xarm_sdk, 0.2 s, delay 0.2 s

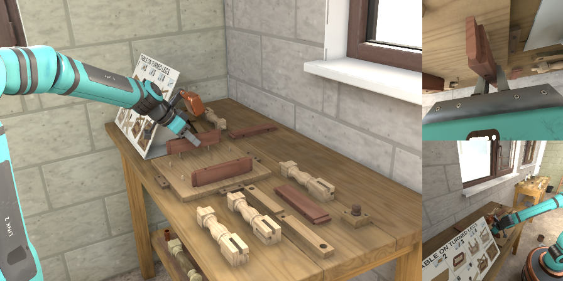R 555 430 65, 63 12 -77, -18 98 0, 16. Base. Camera 333 -767 570, 21 90 -39, 97 -25 -7
arm.set_servo_cartesian([555.3, 430.1, 64.8, -179.8, 39.7, -169.2])
arm.set_gripper_position(124)
base.move(0.0, 0.0, 0.0)

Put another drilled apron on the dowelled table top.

arm.set_servo_cartesian([553.7, 435.9, 64.1, -180.0, 39.8, -169.3])
arm.set_gripper_position(54)
base.move(0.0, 0.1, 0.0)
